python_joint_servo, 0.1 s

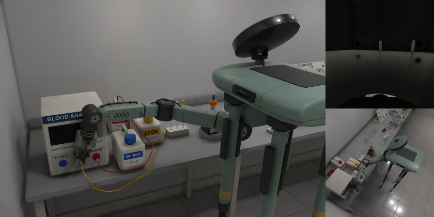R joints -47 96 -83 58 77 -88 105, 429 698 877, 19 25 -95, 2 -97 -25, 23. Torso joints 597. Base. Camera -735 770 1565, 86 -35 -37, -37 -93 0
arm.servo_j([-0.820, 1.672, -1.456, 1.020, 1.341, -1.531, 1.840])
arm.gripper.move(0.023)
torso.move(0.597)
base.move(0.000, 0.000, 0.000)

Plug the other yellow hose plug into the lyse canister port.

arm.servo_j([-0.820, 1.672, -1.457, 1.021, 1.340, -1.531, 1.841])
arm.gripper.move(0.027)
